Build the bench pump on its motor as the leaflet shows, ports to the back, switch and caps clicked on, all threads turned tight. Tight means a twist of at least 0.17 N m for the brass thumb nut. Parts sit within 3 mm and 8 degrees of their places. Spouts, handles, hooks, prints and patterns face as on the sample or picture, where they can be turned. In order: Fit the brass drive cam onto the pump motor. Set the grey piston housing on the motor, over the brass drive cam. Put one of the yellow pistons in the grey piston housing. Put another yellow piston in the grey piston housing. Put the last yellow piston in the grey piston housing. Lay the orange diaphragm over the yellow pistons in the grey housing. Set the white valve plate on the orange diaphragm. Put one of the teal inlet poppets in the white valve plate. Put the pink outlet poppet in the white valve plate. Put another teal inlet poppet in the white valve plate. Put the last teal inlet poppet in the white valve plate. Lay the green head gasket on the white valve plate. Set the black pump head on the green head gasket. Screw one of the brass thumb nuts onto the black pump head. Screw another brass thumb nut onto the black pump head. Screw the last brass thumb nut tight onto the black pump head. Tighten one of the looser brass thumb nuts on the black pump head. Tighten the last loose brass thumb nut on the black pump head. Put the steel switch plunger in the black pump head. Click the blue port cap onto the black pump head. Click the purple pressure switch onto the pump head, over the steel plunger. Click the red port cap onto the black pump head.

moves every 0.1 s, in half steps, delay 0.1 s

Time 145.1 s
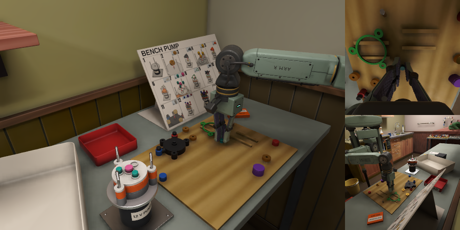C528 R536604407500600500567500426011e616546367

R450444447
R436444433e464476513
R427450424
R425454423498502501500
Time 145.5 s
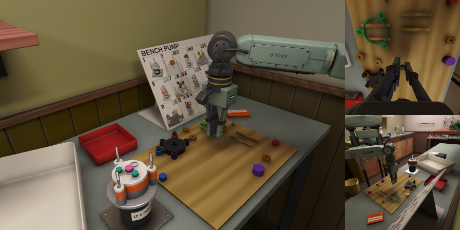C528 R525592395500600501567500426011e610541369

R425458423
R424460421498502501500
R426462420500502500500
R422464418
